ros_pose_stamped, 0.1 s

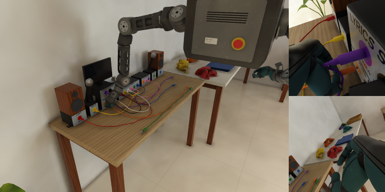R 345 -100 309, 8 89 -44, 99 -2 15, 9, tips 18 30 106, 18 64 108, 7 43 75, -10 40 66. L -86 688 31, 9 31 -95, 99 8 12, 0, tips 16 -37 107, 19 -52 108, 6 -45 63, -10 -43 56. Base. Camera -904 -204 726, 72 52 -46, 58 -82 -1
right_pose: {position: {x: 0.3446, y: -0.1000, z: 0.3090}, orientation: {x: -0.577, y: -0.623, z: -0.419, w: 0.321}}
right_gripper: {position: 0.0086}
right_thumb: {thumb_x: 0.0178, thumb_y: 0.0298, thumb_z: 0.1061}
right_index: {index_x: 0.0176, index_y: 0.0638, index_z: 0.1077}
right_middle: {middle_x: 0.0066, middle_y: 0.0430, middle_z: 0.0745}
right_ring: {ring_x: -0.0100, ring_y: 0.0402, ring_z: 0.0661}
left_pose: {position: {x: -0.0863, y: 0.6879, z: 0.0309}, orientation: {x: -0.664, y: -0.730, z: -0.147, w: 0.071}}
left_gripper: {position: 0.0000}
left_thumb: {thumb_x: 0.0162, thumb_y: -0.0369, thumb_z: 0.1070}
left_index: {index_x: 0.0190, index_y: -0.0522, index_z: 0.1081}
left_middle: {middle_x: 0.0060, middle_y: -0.0446, middle_z: 0.0631}
left_ring: {ring_x: -0.0103, ring_y: -0.0430, ring_z: 0.0557}
base: {forward: 0.0000, left: 0.0000, turn_left: 0.000}

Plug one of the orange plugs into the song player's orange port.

right_pose: {position: {x: 0.3446, y: -0.0984, z: 0.3088}, orientation: {x: -0.576, y: -0.623, z: -0.420, w: 0.321}}
right_gripper: {position: 0.0090}
right_thumb: {thumb_x: 0.0179, thumb_y: 0.0299, thumb_z: 0.1061}
right_index: {index_x: 0.0170, index_y: 0.0640, index_z: 0.1077}
right_middle: {middle_x: 0.0066, middle_y: 0.0431, middle_z: 0.0747}
right_ring: {ring_x: -0.0101, ring_y: 0.0402, ring_z: 0.0662}
left_pose: {position: {x: -0.0857, y: 0.6931, z: 0.0336}, orientation: {x: -0.664, y: -0.730, z: -0.145, w: 0.071}}
left_gripper: {position: 0.0003}
left_thumb: {thumb_x: 0.0182, thumb_y: -0.0429, thumb_z: 0.1040}
left_index: {index_x: 0.0200, index_y: -0.0462, index_z: 0.1051}
left_middle: {middle_x: 0.0060, middle_y: -0.0447, middle_z: 0.0630}
left_ring: {ring_x: -0.0103, ring_y: -0.0430, ring_z: 0.0556}
base: {forward: 0.0001, left: 0.0000, turn_left: 0.000}
